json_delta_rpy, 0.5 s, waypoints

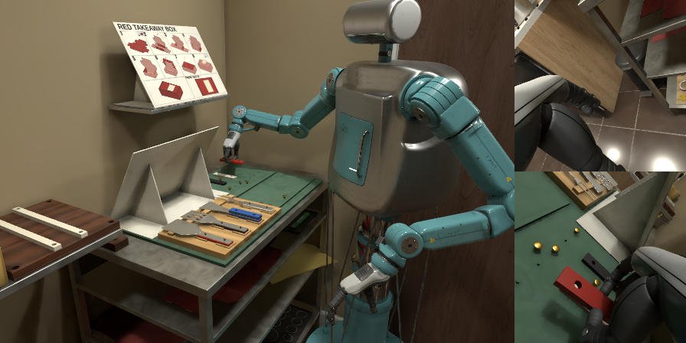R 391 -551 932, 0 -1 -100, 71 71 -1, 11, tips 17 29 106, 17 65 108, 7 45 63. L 269 330 804, 0 0 -100, -100 0 0, 96, tips 15 12 123, 21 -106 124, 4 -106 125. Base. Camera 699 999 1432, -25 -91 -32, -96 26 0

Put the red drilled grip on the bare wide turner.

{"right": {"position": {"x": 29.8, "y": 186.5, "z": 13.2}, "rotation": {"roll": 0.3, "pitch": 0.1, "yaw": 0.1}, "grip": 0.00, "thumb": {"thumb_x": 0.1, "thumb_y": 6.5, "thumb_z": -2.8}, "index": {"index_x": 1.4, "index_y": -8.0, "index_z": -3.4}, "middle": {"middle_x": 0.0, "middle_y": 0.0, "middle_z": -0.1}}, "left": {"position": {"x": -0.1, "y": 0.0, "z": 0.2}}, "base": {"forward": 0.0, "left": 0.1, "turn_left": 0.0}}
